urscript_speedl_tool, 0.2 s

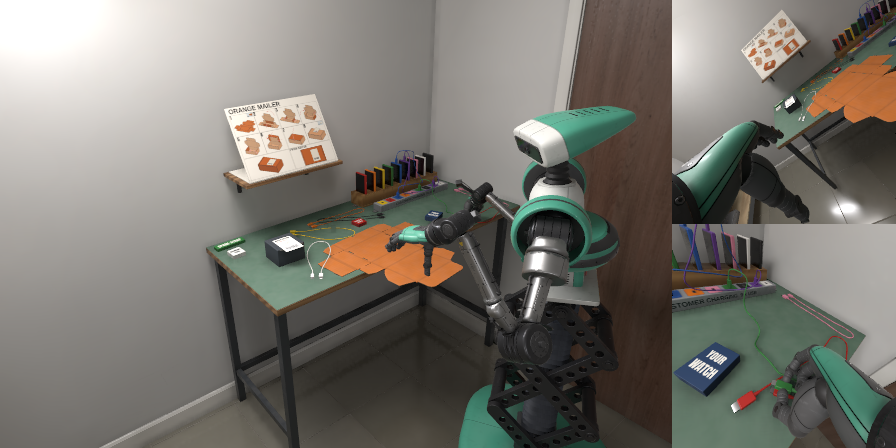R 527 888 1954, -37 91 17, 43 0 90, 2, tips 18 35 106, 19 59 108, 6 44 64, -10 43 57, -22 42 51. L 179 635 1137, -16 96 22, 59 27 -76, 96, tips 15 12 123, 21 -106 124, 4 -106 125, -13 -107 122, -28 -104 102. Base. Camera 1763, -2 42 91, 100 4 0

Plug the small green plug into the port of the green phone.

speedl(in_tool([0.020, 0.007, -0.039, 0.00, 0.00, 0.00]), a=5) # right
rq_move(254) # right
set_thumb([-0.003, 0.009, -0.004]) # right
set_index([-0.002, -0.009, -0.004]) # right
set_middle([0.000, 0.000, -0.005]) # right
set_ring([0.000, 0.000, 0.000]) # right
set_little([0.000, 0.000, 0.000]) # right
speedl(in_tool([0.000, 0.000, 0.000, 0.00, 0.00, 0.00]), a=5) # left
rq_move(0) # left
set_thumb([0.000, 0.000, 0.000]) # left
set_index([0.000, 0.000, 0.000]) # left
set_middle([0.000, 0.000, 0.000]) # left
set_ring([0.000, 0.000, 0.000]) # left
set_little([0.000, 0.000, 0.000]) # left
set_base([0.000, 0.000, 0.00])
